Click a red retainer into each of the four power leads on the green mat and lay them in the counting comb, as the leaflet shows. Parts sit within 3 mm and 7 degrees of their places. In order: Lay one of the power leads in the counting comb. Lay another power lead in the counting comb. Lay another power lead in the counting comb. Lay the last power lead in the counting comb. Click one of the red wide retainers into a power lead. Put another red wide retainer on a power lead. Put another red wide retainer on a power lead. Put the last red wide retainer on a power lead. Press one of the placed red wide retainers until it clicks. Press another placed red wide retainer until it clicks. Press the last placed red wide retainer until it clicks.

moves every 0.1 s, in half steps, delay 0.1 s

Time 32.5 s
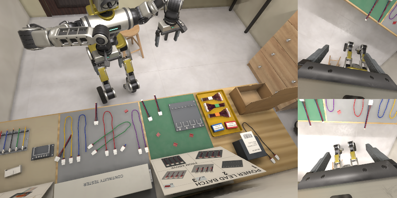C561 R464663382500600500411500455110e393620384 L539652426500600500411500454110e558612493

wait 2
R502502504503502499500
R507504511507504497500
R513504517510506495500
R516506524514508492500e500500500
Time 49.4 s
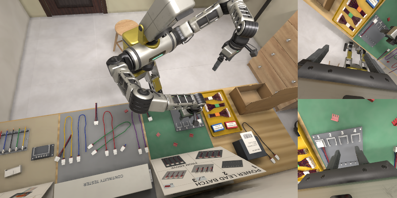C561 R570711337501600499404500472046e503633323 L611652391500600500421500439110e618612462

R371502502500492500500e386484477
R371502502500490500500e383492486
R378506503499492501500
R388512501500492503500
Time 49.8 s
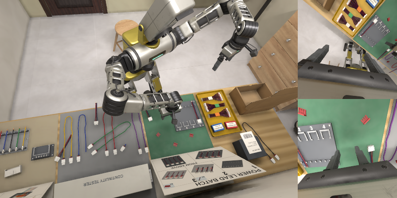C561 R543711338502600498406501466046e478629319 L611652391500600500421500439110e618612462

R412524501500494503500e413540491
R442536501e441552487
R469538499499498501500e473546489
R487530499e491530492
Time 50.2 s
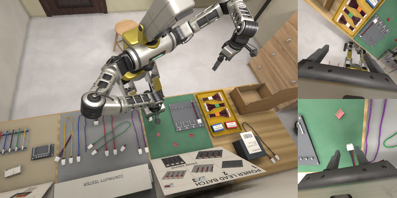C561 R524716339501600498408500462046e460636317 L611652392500600500421500439110e618612462

R497518500e500518494
hold
hold
hold
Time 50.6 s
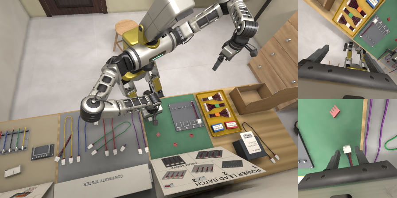C561 R523720339501600497408500461046e459641316 L611652392500600500421500439110e618612462

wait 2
R500508500500500500488
R500514500
R500514500
R501510499
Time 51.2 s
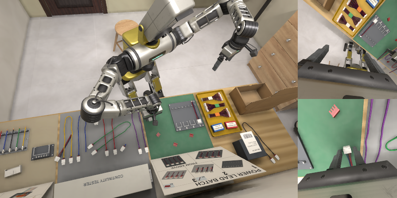C561 R523722339501600497408500461034e459642315 L611652391500600500421500439110e618612462

R500506500
hold
hold
R500500500503500500466
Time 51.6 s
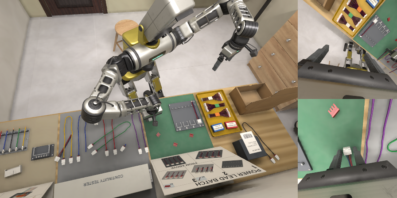C561 R523723339501600497408500461034e460642315 L611652392500600500421500439110e618612462

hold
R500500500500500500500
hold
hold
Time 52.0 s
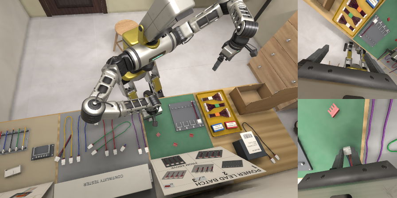C561 R523723339501600498408500461023e459642315 L611652391500600500421500439110e618612462

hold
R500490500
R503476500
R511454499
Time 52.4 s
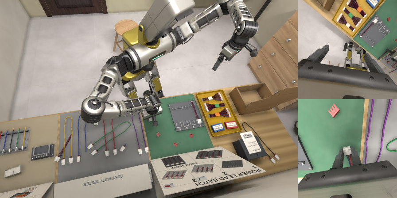C561 R523722339501600498408500461023e459642315 L611652391500600500421500439110e618612462

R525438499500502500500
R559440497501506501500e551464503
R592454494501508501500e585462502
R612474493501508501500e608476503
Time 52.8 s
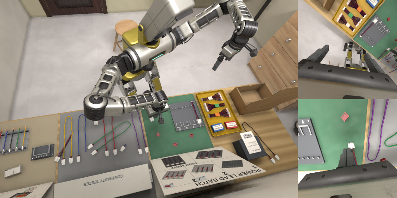C561 R532710338501600498407500464000e463636316 L611652392500600500421500439110e618612462

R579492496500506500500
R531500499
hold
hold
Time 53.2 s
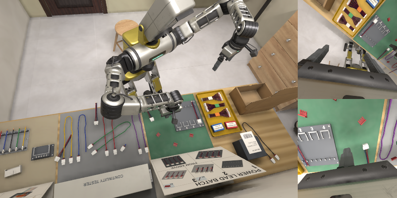C561 R545708337500600498406499467000e479633317 L611652392500600500421500439110e618612462

hold
R489502501500498500500
R475504501500496500500
R453508501500494500500
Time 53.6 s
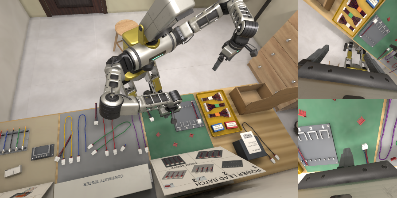C561 R543708337500600498406500466000e478633317 L611652392500600500421500439110e618612462

R436514502499492499540
R428524502499490499540
R432532503500490500531
R452540502
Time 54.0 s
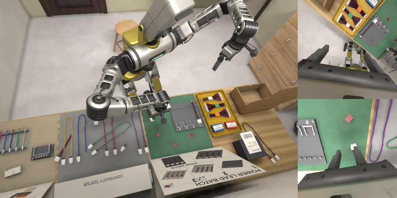C561 R530712338501600498408500460046e466636316 L611652392500600500421500439110e618612462

R477544501500498500500
R493534502e506508497
R497520500
R500508500
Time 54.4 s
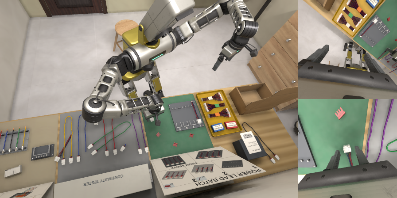C561 R525720338501600498409500458046e461640315 L611652391500600500421500439110e618612462

hold
hold
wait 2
R501506501499498501488
R503514500
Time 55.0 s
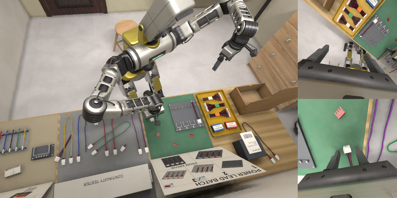C561 R525721338501600498409500459046e461640315 L611652392500600500421500439110e618612462

R503514500
R500510500
hold
hold
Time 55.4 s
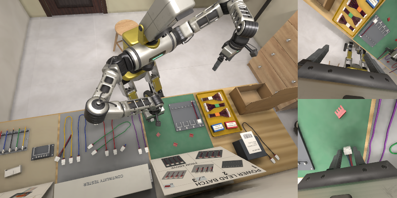C561 R525723338501600497409499458034e463641315 L611652392500600500421500439110e618612462

hold
R500500500500500500466
hold
hold
hold
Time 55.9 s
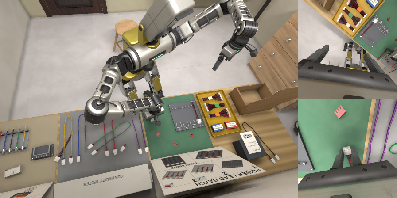C561 R525723338501600497409499458023e463641315 L611652392500600500421500439110e618612462

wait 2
R500490500
R500476500
R508454500
R523440499500502500500
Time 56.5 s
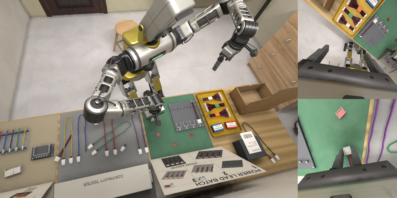C561 R526720338501600497409500458023e462640315 L611652391500600500421500439110e618612462

R557442497501506501500
R590454496501510501500e582468505
R610472495501510501500e604476508
R616488495501512499500e607490511
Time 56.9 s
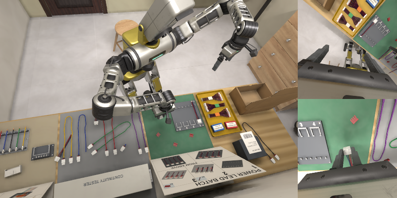C561 R540708337500600498407499462023e471634316 L611652391500600500421500439110e618612462

R619498494501512499500
R619502494501512499500
R619504494501512499500
R617504493501512499500
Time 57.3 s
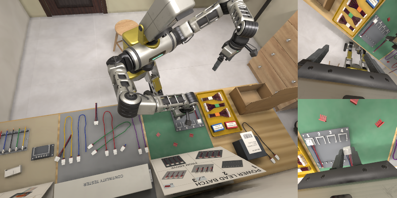C561 R565708336499600499404499471023e495634319 L611652392500600500421500439110e618612462

R606512494500510500500
R592524494499510499500e580528540
R558540496
R525546496
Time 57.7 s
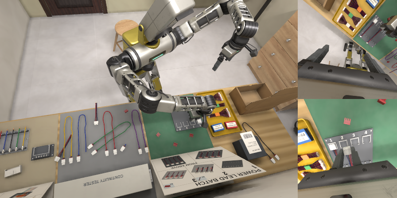C561 R586711335499600500402499478023e515640327 L611652392500600500421500439110e618612462

R505540494
R501524496
R500512500
hold
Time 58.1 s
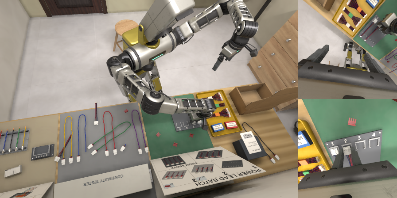C561 R588718335500600500402500478023e518645328 L611652392500600500421500439110e618612462

hold
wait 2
R499504499501502499500
R499508499
R500512500
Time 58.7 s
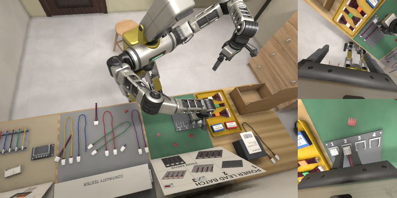C561 R588719335500600500402500479023e518646328 L611652392500600500421500439110e618612462

R500512500
R500510500
R500508500
hold
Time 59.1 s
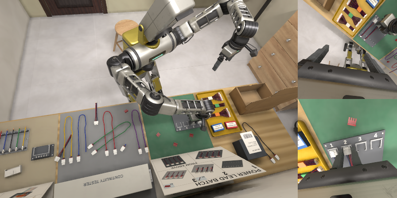C561 R588721335500600500402500479023e518647328 L611652391500600500421500439110e618612462

hold
R500502500501500501511
hold
hold
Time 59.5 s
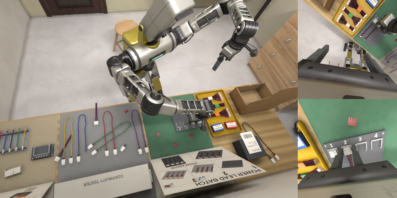C561 R588722335500600500402500479034e519648328 L611652392500600500421500439110e618612462

hold
R500496500
R500484500
R496468499
R471458493
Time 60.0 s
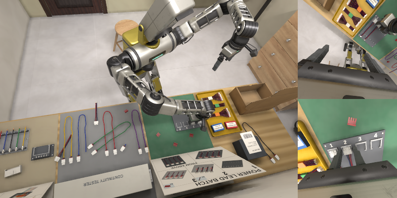C561 R588719335500600501402500479034e518646328 L611652391500600500421500439110e618612462

R440458486500502500512e441456473
R406470479
R383484477
R373494473499500501500
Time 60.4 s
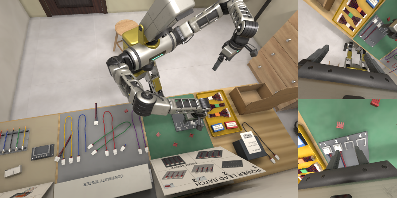C561 R576712332500600500402500480046e507639322 L611652392500600500421500439110e618612462

R370498474e377482472
R370500474499502501500e373488482
R371502475e369500489
R370502474e365510499
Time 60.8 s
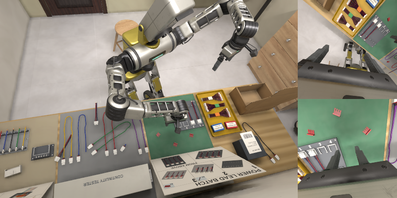C561 R549711327500600499402500480046e480636316 L611652392500600500421500439110e618612462

R370500474e360520511
R370500474499502501500e360532524
R370502474e357558535
R370502474
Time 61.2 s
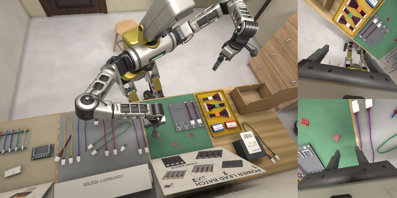C561 R521711322501600499402501481046e450640318 L611652392500600500421500439110e618612462

R367502477
R369500484
R368502491499502501500
R368502502
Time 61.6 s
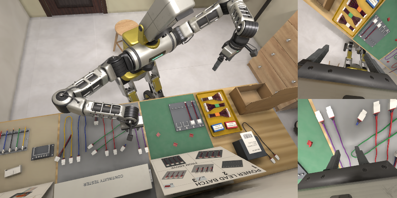C561 R490711317501600498402501482046e417662338 L611652392500600500421500439110e618612462

R368502515
R370502530e441560633
R374504540500502503500e449520643
R383508542e460490642
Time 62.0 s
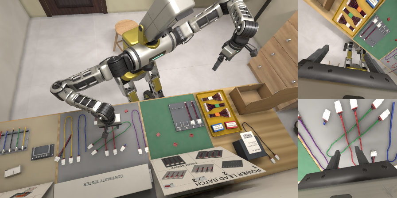C561 R466712321502600498402502482046e406675359 L611652391500600500421500439110e618612462

R399514540e474472630
R428528529e486464596
R455538516
R478534507
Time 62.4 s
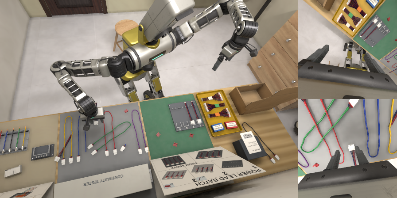C561 R446715329501600498401501483046e400671386 L611652392500600500421500439110e618612462

R493524502
hold
hold
hold
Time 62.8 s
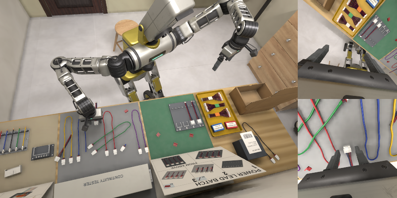C561 R443720330501600498401500483046e400670389 L611652392500600500421500439110e618612462

R500500500
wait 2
R500508500500500500488
R500514500
R500514500
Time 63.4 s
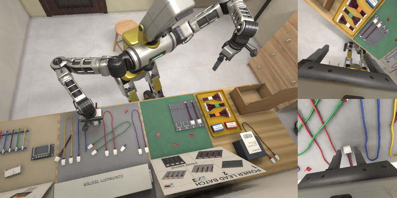C561 R443721330500600498401500483034e400670389 L611652392500600500421500439110e618612462

R500510500
hold
hold
R500500500499500501466
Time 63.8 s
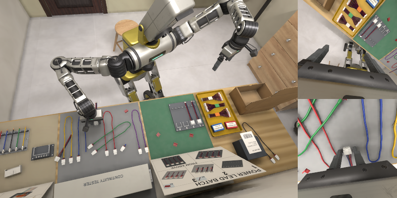C561 R443723330501600498401500483034e400670389 L611652392500600500421500439110e618612462

hold
hold
hold
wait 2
R500490500
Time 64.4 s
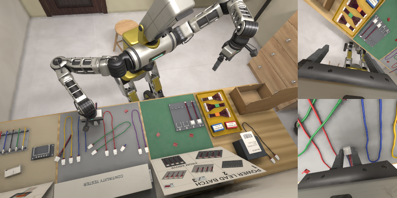C561 R443723330500600497401499483023e400670389 L611652392500600500421500439110e618612462

R501474499
R508452497
R524438489
R557442473e500472419
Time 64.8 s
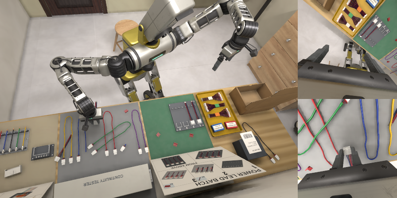C561 R444718329500600497401499483023e400669388 L611652392500600500421500439110e618612462

R590456458e512468373
R612476454
R621490456501498499500
R624498467
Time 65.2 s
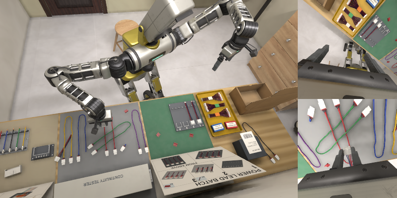C561 R464708321499600498401499483023e405663356 L611652391500600500421500439110e617613462

R625500481
R627500497e585484386
R628500505501498499500e599484398
R628502514e608484409
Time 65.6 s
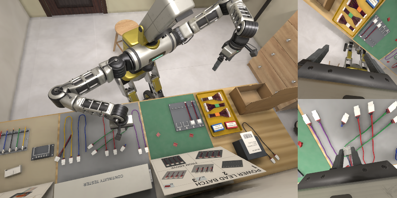C561 R487708317500600498402499482023e418661336 L611652391500600500421500439110e617612462

R627502518e617488419
R626498522e621490432
R626498525500498500500e626492444
R627500524e630490458
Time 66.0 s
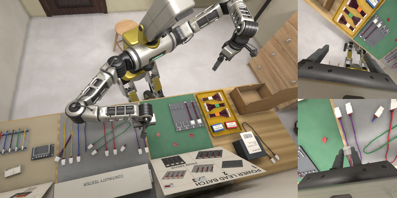C561 R518708321499600499402499482023e450657315 L611652391500600500421500439110e618611462

R627502524501498499500e628492473
R627500524e628490487
R627500524e626496498
R626500522499498499500e628498511
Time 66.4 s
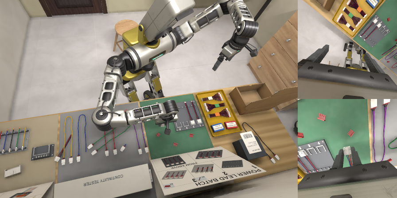C561 R545708327499600500402499481023e479656312 L611652392500600500421500439110e618612462

R623502523e621500521
R614510520500498497500e609502529
R600520518
R564534510
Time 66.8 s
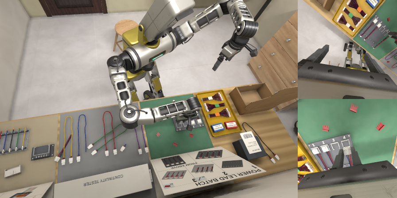C561 R568709331499600500402499480023e498656316 L611652392500600500421500439110e618612462

R530546503
R508540497
R501526499500498500500
hold
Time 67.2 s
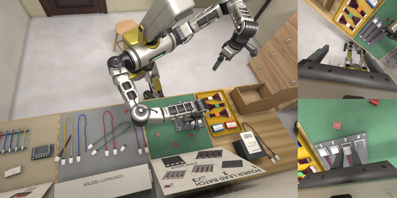C561 R577717333500600500402500479023e506660319 L611652391500600500421500439110e617612462

hold
hold
hold
hold
R500506497
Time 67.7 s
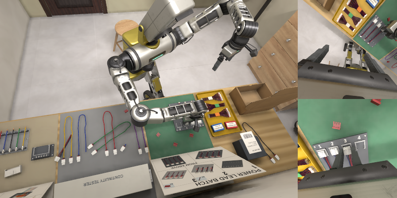C561 R577718333500600500402500479023e506661319 L611652392500600500421500439110e618612462

R501510496
R500512497
R500512500
R500510500
